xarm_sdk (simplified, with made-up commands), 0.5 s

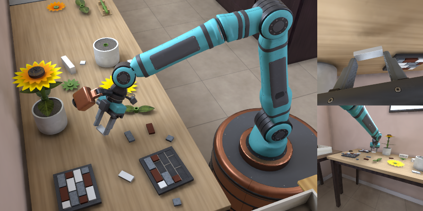R 803 -264 67, 56 6 -82, -11 99 0, 52. Camera 1146 567 1017, -43 -58 -69, -80 59 0
arm.set_servo_cartesian([802.5, -264.1, 66.9, -180.0, 34.5, -173.5])
arm.set_gripper_position(402)

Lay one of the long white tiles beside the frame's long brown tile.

arm.set_servo_cartesian([757.0, -136.1, 79.4, -179.8, 34.5, -181.8])
arm.set_gripper_position(386)
